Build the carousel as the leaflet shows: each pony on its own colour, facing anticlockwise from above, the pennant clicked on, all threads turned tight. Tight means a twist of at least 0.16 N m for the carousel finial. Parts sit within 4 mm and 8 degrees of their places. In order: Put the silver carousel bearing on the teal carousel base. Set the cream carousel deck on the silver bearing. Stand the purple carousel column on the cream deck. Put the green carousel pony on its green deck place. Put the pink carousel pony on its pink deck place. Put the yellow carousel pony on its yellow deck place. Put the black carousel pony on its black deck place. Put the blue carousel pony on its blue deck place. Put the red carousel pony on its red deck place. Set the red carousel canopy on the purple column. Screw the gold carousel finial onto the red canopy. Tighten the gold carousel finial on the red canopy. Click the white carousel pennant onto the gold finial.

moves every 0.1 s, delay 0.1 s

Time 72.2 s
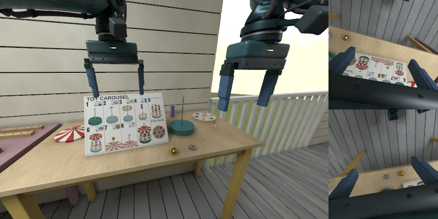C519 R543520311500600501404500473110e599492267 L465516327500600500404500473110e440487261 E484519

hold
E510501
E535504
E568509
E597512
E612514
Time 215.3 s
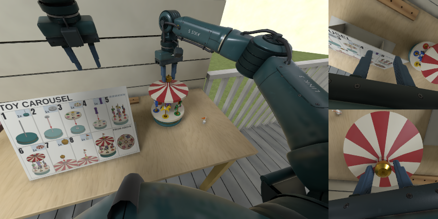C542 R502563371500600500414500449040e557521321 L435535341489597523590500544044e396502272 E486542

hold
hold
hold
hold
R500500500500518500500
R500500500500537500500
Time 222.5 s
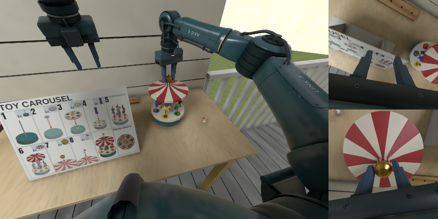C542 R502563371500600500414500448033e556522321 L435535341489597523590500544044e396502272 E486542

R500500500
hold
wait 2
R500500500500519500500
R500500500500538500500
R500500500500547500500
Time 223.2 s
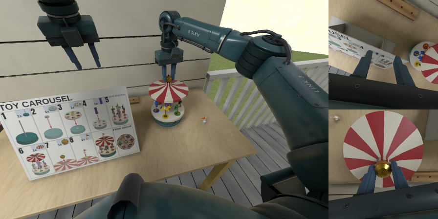C542 R502563371500600500406500466031e556521321 L435535341489597523590500544044e396502272 E486542

R500500500500551500500
R500500500500554500500e500495499
R499500500500555500500
R499500500500554500500
R499500500500554500500
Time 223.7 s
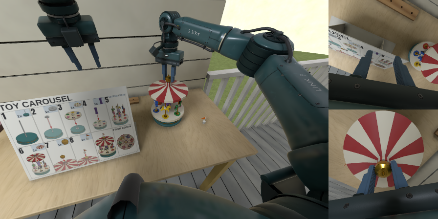C542 R502563371500600500426500568031e556520321 L435535341489597523590500544044e396502272 E486542

R499500500500554500500
R499500500500555500500
R499500500500554500500
R499500501500554500500
R499500501500554500500
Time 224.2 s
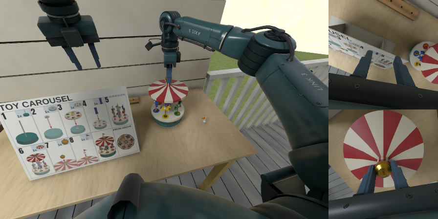C542 R502563371500600500509500600031e557519320 L435535341489597523590500544044e396502272 E486542

R499500501500554500500
R499500501500555500500
R499501501500555499500e498494498
R499501501500554499500
R499501501500554500500
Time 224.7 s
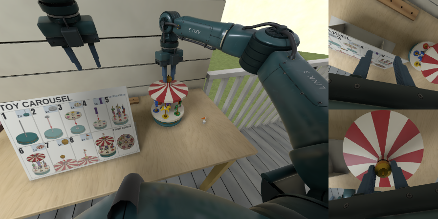C542 R502563371500600500590500544031e557518320 L435535341489597523590500544044e396502272 E486542

R499501502500554500500
R500501502500554499500
R500501502501555499500
R500501502500555499500
R500501502500554499500
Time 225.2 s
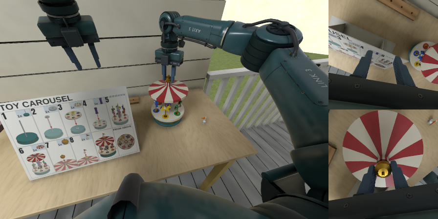C542 R502563371499600500578501437031e556516320 L435535341489597523590500544044e396502272 E486542

R500501501500555499500
R501501501500555499500
R501501501500553499500
R501501501500550499500
R501501501500543500510e499494498
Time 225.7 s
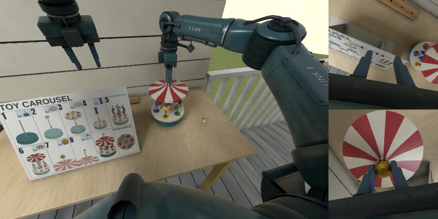C542 R502563371499600500498500400031e556514319 L435535341489597523590500544044e396502272 E486542

R501501501500526500500
R500500500
hold
R499499500500497500500
R500500500500482500500
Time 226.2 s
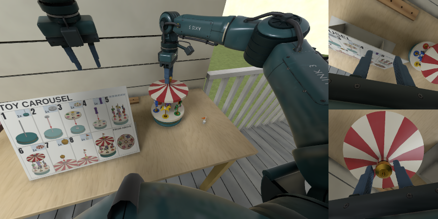C542 R502563371500600500468500405041e556513318 L435535341489597523590500544044e396502272 E486542

R500500500500465500500
R500500500500454500500
R500500500500449500500
R500501500500447500500
R500500500500447500500
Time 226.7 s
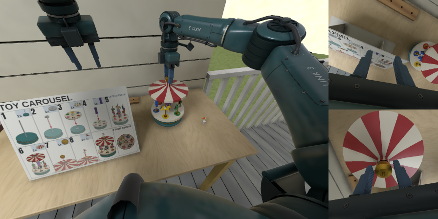C542 R502564371499600500550501413041e556515319 L435535341489597523590500544044e396502272 E486542

R500500500500447500500
R500500500500447500500
R500500500500446500500
R500500500500446500500
R500500500500447500500
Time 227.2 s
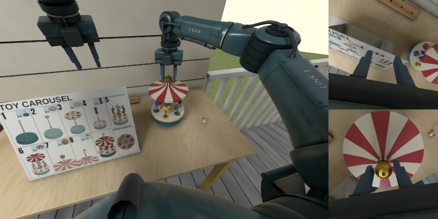C542 R502563371499600500599501486041e556517320 L435535341489597523590500544044e396502272 E486542

R500500500500447500500
R500500500500446500500e500500500
R500500500500446500500
R500500500500447500500
R500501500500447500500
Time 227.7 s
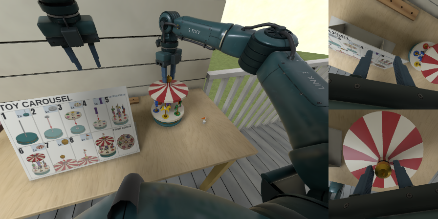C542 R502564371500600500557500582041e556518320 L435535341489597523590500544044e396502272 E486542

R500500500500447500500
R500500500500446500500
R500500500500446500500
R500500500500448500500
R500500500500451500500
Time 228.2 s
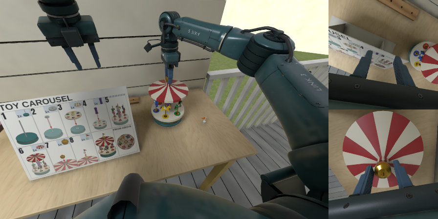C542 R502564371500600500470500595041e557520320 L435535341489597523590500544044e396502272 E486542

R500500500499458500500
R500500500499475500500
hold
hold
hold
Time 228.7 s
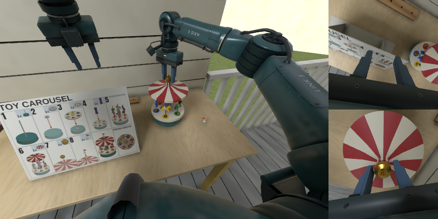C542 R502564371500600500428500569041e556521321 L435535341489597523590500544044e396502272 E486542

R500500500500500500460
hold
hold
hold
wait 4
R499500500501516500500
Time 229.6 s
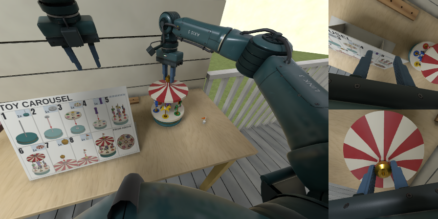C542 R502564371500600500428500569031e556521321 L435535341489597523590500544044e396502272 E486542

R499500500501533500500e502495498
R499500500500542500500
R499500501500546500500
R499500501501547500500
R499500501501548500500
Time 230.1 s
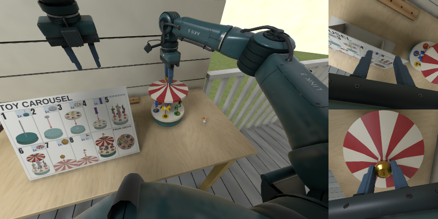C542 R502564371500600500478500598031e556519320 L435535341489597523590500544044e396502272 E486542

R499500501501548500500
R499500501501548500500
R499500501501548500500
R499500501501548500500
R499500501501548499500
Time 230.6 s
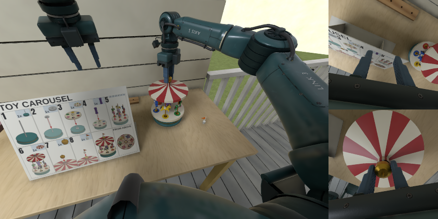C542 R502564371499600500563501578031e557518320 L435535341489597523590500544044e396502272 E486542

R499500501501547499500
R500500501501547499500
R500500501501547499500
R500500501500544499500e499494498
R500500501500539499500
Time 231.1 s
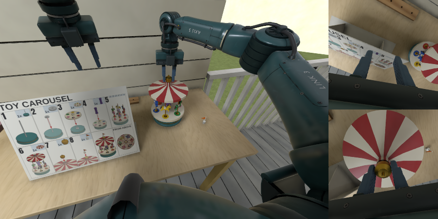C542 R502564371499600500600501499031e557517320 L435535341489597523590500544044e396502272 E486542

R500500501501528499500
R500500501500516499500
R500500501500512499500
R500500501500513499500
R500500501500513499500
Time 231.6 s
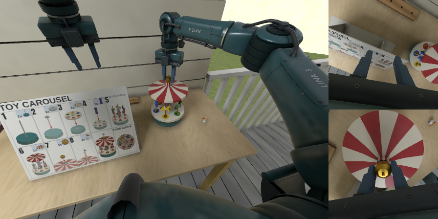C542 R502564371499600500588501453031e557516320 L435535341489597523590500544044e396502272 E486542

R500500501500513499500
R500500501500513499500
R500500501500513499500
R500500501500513499500
R500500501500513499500
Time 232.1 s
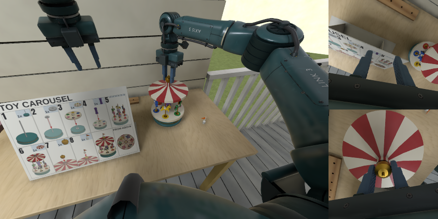C542 R502564371499600500574501433031e557516319 L435535341489597523590500544044e396502272 E486542

R500500501500513499500
R500500501500513499500
R500500501500514499500
R500500501500513500500
R500500501500510500500
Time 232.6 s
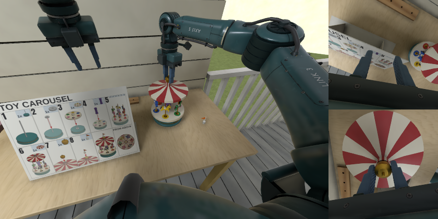C542 R502564371500600500553501415031e557515319 L435535341489597523590500544044e396502272 E486542

R500500501500507500500
R500500500500498500500
hold
hold
hold
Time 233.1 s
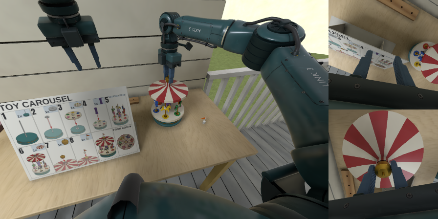C542 R502564371500600500549501413031e557515319 L435535341489597523590500544044e396502272 E486542

hold
R500500500500499500517
hold
hold
hold
R500499500
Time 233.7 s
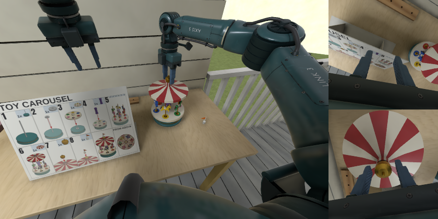C542 R502564371499600501550501413048e557515319 L435535341489597523590500544044e396502272 E486542

R500492500
R500482500
R503471499500501500500
R510467497500503500486
R527482492500506500500
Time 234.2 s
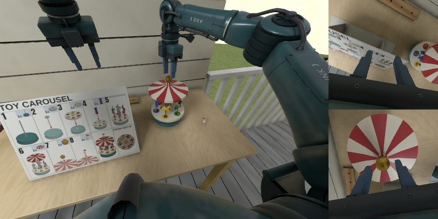C542 R504553371499600501548501412045e557510318 L435535341489597523590500544044e396502272 E486542

R543503488500508500500
R548521488500508500500
R544532489499506500500
R541539490499506500500
R537542491500506500500
